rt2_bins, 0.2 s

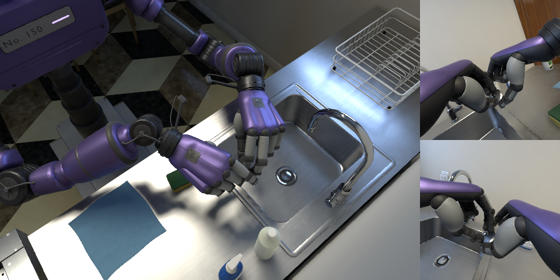R 934 262 291, 38 50 -78, 89 4 46, 38, tips 26 38 218, 26 124 219, 11 79 109, -18 75 98, -39 73 89. L 922 283 304, 42 -47 -78, -78 26 -57, 21, tips 26 -58 218, 42 -106 220, 11 -105 219, -17 -74 101, -39 -73 91. Camera 1231 -73 1232, -42 30 -85, 62 79 -3

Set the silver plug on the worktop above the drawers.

0 128 128 128 128 128 128 222 128 128 128 128 128 128 128 128 128 128 128 128 128 128 128 117 139 142 128 128 128 224 128 128 128 128 128 128 128 128 128 128 129 130 128 128 129
